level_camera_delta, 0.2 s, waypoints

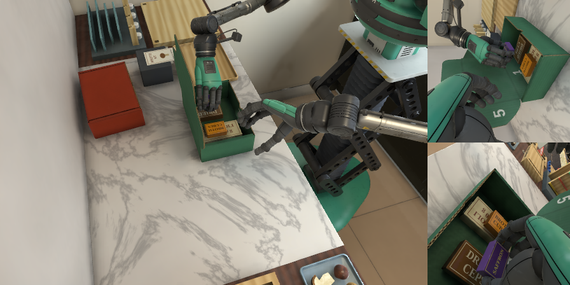R -15 704 720, -17 98 -4, 29 1 -96, 47, tips 16 16 124, 21 79 125, 4 77 126, -13 73 122, -28 90 109. L 96 592 484, -68 71 -18, 27 1 -96, 68, tips 15 -5 125, 21 -88 125, 4 -88 125, -13 -89 122, -28 -90 109. Base. Camera 779, 0 79 62, 100 0 0

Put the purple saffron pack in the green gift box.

R499524501499500501485t499512498i500498500m500491498r500500500l500500500 L500500501500500500499t500500499i500500500m500500500r500500500l500500500 B500500500
